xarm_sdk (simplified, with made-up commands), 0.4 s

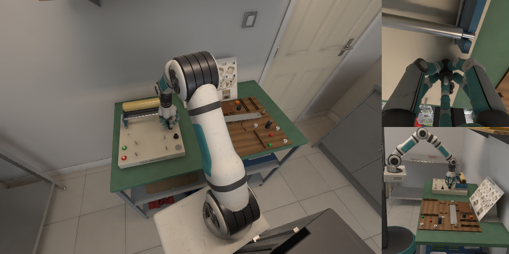R 624 -16 99, -1 0 -100, -85 -52 0, 26, tips 0 -20 147, 20 -7 147, 12 18 147, -12 17 147, -19 -6 148. Base. Camera 11 152 819, 57 -29 -77, -45 -89 0
arm.set_servo_cartesian([624.2, -15.6, 99.0, 179.7, 0.3, -58.4])
arm.set_gripper_position(140)
arm.move_thumb(0.0, -19.8, 147.4)
arm.move_index(20.3, -7.1, 146.6)
arm.move_middle(12.4, 18.4, 147.4)
arm.move_ring(-12.4, 16.9, 146.9)
arm.move_little(-18.7, -6.3, 147.6)
base.move(0.0, 0.0, 0.0)

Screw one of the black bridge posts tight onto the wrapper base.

arm.set_servo_cartesian([624.1, -16.4, 101.0, 179.7, 0.1, -48.5])
arm.set_gripper_position(189)
arm.move_thumb(0.0, -26.1, 146.5)
arm.move_index(25.3, -8.6, 146.0)
arm.move_middle(15.3, 21.7, 146.2)
arm.move_ring(-16.2, 21.9, 146.0)
arm.move_little(-24.7, -8.6, 146.4)
base.move(-0.1, -0.1, 0.0)
